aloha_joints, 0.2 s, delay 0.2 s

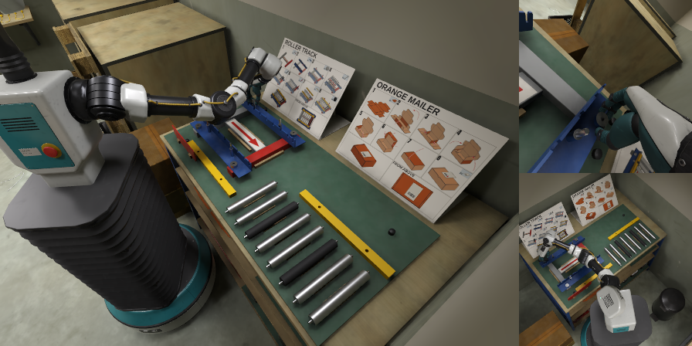R joints 40 55 60 79 -89 -64, 482 -569 63, 0 1 -100, 73 68 1, 23, tips 16 29 124, 25 69 126, 6 66 125, -10 41 63, -21 40 57. Torso joints 273. Base. Camera -639 -605 757, 69 3 -73, -3 -100 -6
[0.694, 0.963, 1.039, 1.379, -1.552, -1.124, 0.24, 0.016, 0.029, 0.124, 0.025, 0.069, 0.126, 0.006, 0.066, 0.125, -0.010, 0.041, 0.063, -0.021, 0.040, 0.057, 0.273, 0.000, 0.000, 0.000]

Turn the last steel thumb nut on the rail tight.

[0.854, 0.890, 0.874, 1.240, -1.592, -1.207, 0.20, 0.016, 0.029, 0.124, 0.023, 0.063, 0.124, 0.006, 0.064, 0.124, -0.010, 0.041, 0.063, -0.022, 0.040, 0.057, 0.273, 0.000, 0.000, 0.000]
